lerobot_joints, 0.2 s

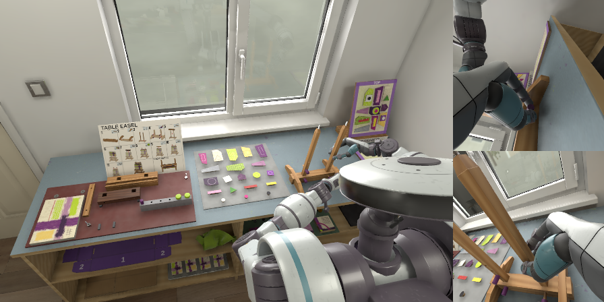R joints 54 60 -35 81 119 -44 2, 774 -388 165, 0 82 -58, 100 1 1, 14, tips 21 42 153, 30 75 154, 6 77 154. L joints 59 -1 -66 77 -1 -22 -11, 719 -382 36, 75 -25 -62, -2 92 -40, 1, tips 23 -42 153, 25 -71 155, 9 -55 80. Torso joints 478. Base. Camera -140 383 1112, 73 -16 -67, -19 -98 2
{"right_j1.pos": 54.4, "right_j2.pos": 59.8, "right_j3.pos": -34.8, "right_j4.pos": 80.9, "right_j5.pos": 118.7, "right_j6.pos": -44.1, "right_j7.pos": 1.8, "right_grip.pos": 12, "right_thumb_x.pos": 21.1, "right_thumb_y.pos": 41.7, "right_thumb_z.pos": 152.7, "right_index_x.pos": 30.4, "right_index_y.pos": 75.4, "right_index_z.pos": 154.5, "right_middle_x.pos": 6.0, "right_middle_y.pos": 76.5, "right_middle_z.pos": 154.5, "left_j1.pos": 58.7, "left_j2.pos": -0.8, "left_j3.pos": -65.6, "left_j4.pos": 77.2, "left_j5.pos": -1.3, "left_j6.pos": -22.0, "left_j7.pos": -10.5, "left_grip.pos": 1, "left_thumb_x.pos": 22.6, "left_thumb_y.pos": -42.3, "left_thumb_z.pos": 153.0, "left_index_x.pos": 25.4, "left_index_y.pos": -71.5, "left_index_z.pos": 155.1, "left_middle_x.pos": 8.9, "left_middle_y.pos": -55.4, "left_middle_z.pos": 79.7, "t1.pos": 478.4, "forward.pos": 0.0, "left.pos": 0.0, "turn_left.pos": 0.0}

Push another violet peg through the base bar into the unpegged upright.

{"right_j1.pos": 54.1, "right_j2.pos": 59.4, "right_j3.pos": -34.8, "right_j4.pos": 80.1, "right_j5.pos": 118.8, "right_j6.pos": -44.4, "right_j7.pos": 1.1, "right_grip.pos": 0, "right_thumb_x.pos": 22.6, "right_thumb_y.pos": 69.2, "right_thumb_z.pos": 141.9, "right_index_x.pos": 29.4, "right_index_y.pos": 55.4, "right_index_z.pos": 146.5, "right_middle_x.pos": 6.3, "right_middle_y.pos": 65.8, "right_middle_z.pos": 150.1, "left_j1.pos": 59.8, "left_j2.pos": -1.1, "left_j3.pos": -65.7, "left_j4.pos": 75.3, "left_j5.pos": -0.3, "left_j6.pos": -21.0, "left_j7.pos": -10.6, "left_grip.pos": 0, "left_thumb_x.pos": 25.6, "left_thumb_y.pos": -72.1, "left_thumb_z.pos": 141.0, "left_index_x.pos": 29.4, "left_index_y.pos": -42.3, "left_index_z.pos": 142.1, "left_middle_x.pos": 8.9, "left_middle_y.pos": -56.2, "left_middle_z.pos": 79.1, "t1.pos": 478.1, "forward.pos": 0.0, "left.pos": 0.1, "turn_left.pos": 0.0}
